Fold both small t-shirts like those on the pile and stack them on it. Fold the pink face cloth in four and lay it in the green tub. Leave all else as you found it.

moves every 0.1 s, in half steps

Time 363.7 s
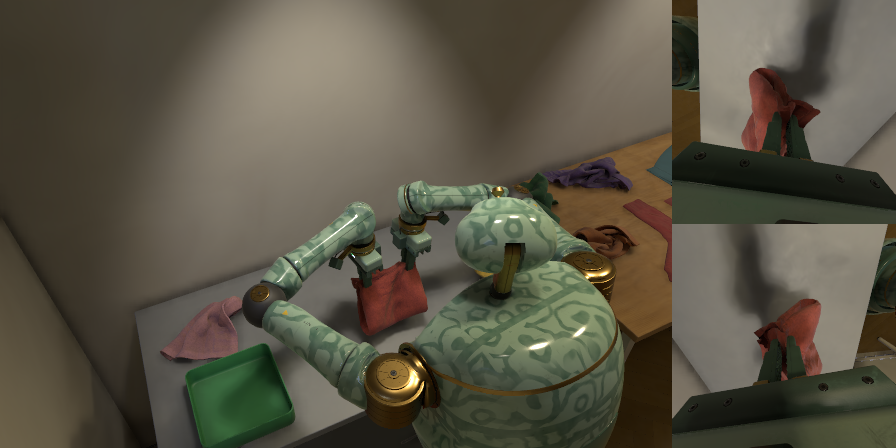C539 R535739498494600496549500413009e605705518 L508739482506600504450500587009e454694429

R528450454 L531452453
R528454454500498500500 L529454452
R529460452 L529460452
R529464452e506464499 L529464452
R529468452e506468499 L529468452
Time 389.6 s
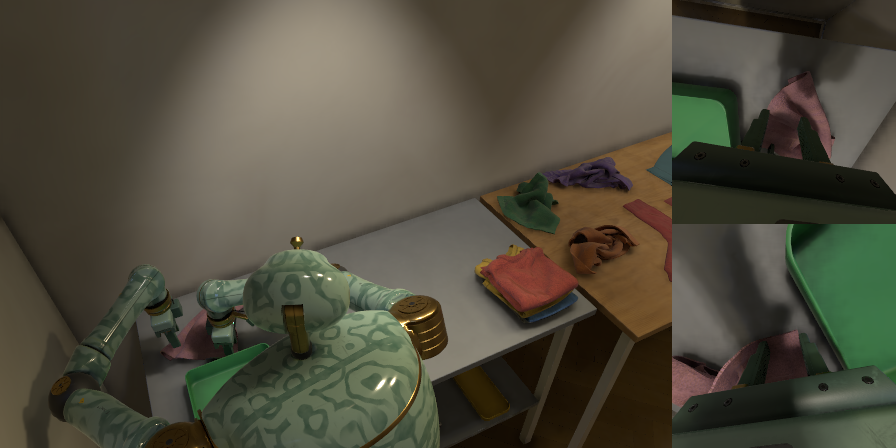C539 R415783468500600500505500400042e487728474 L384764463506600503469499595041e363714391

R501504506500500500493
R501504506
R501504506500500500494
R501504506
R500504507498500499495
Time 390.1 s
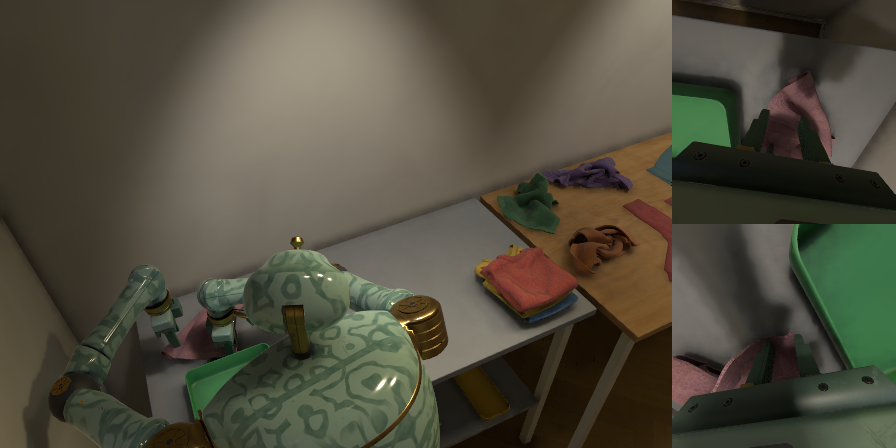C539 R415783469500600500505500400028e487728474 L384764463506600503469499595041e363714391

R502504508
R502504508500500500494
R502504508
R503504507500500500494
R503504507
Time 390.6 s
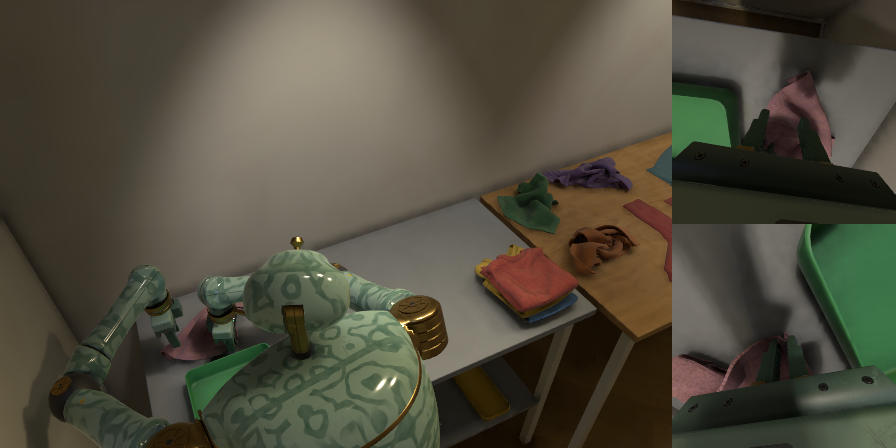C539 R415783471500600500505500400012e487728474 L384764463506600503469499595041e363714391

R503504507500500500496
R502504508
R500504507
hold
hold
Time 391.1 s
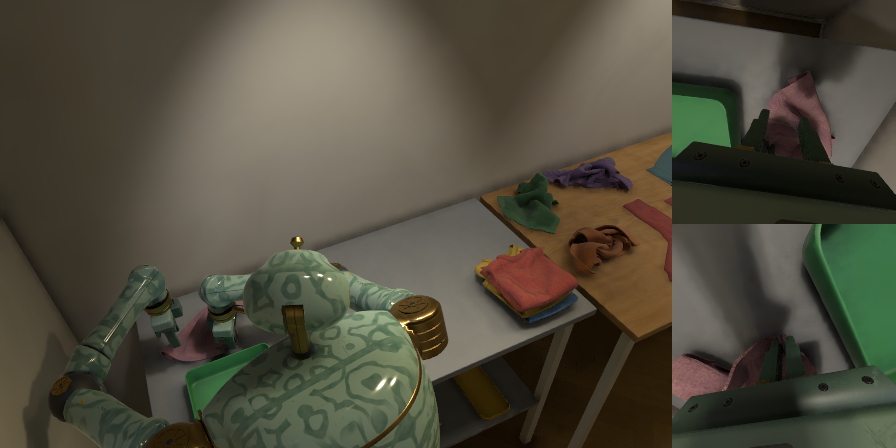C539 R415783472500600500505500400007e487728474 L384764463506600503469499595041e363714391

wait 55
R502500501
R502494501
R502488501
R503482499
R503484499
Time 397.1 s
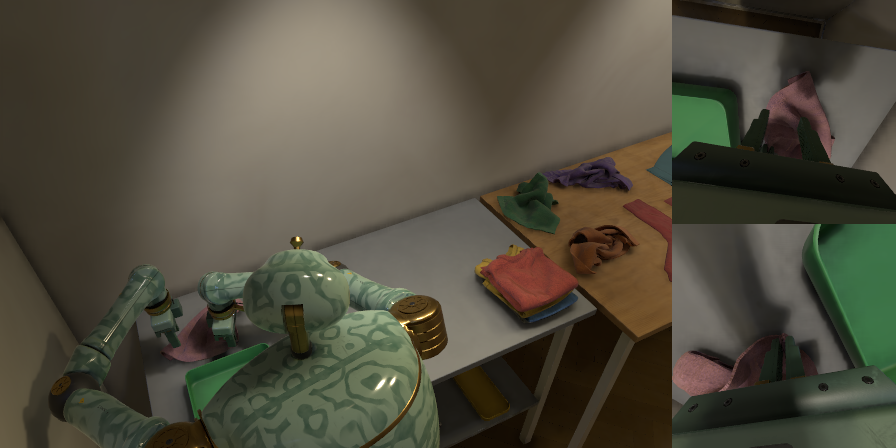C539 R415780472500600500505500400006e487726475 L384764463506600503469499595041e363714391

R500490500
hold
hold
hold
R508488498
R516476498500498500500
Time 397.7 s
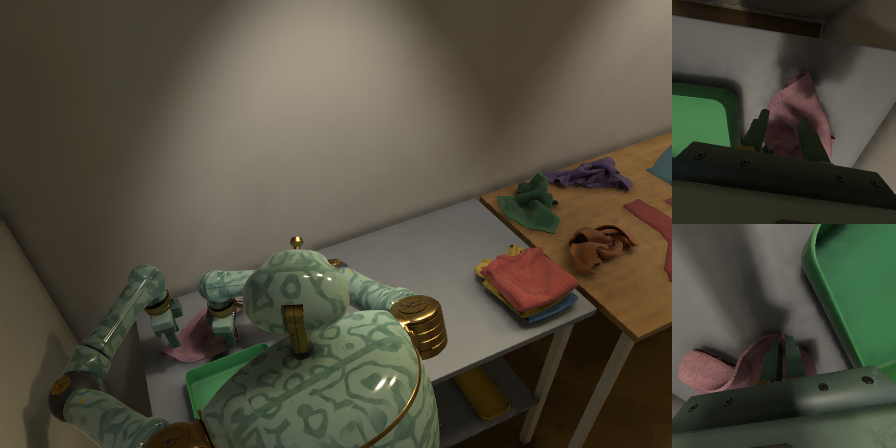C539 R416778472500600500505500400006e488725475 L383764463506600503469499595041e363714391

R523468498
R527466499500496500500
R529462500
R530460498499496497500
R533456498
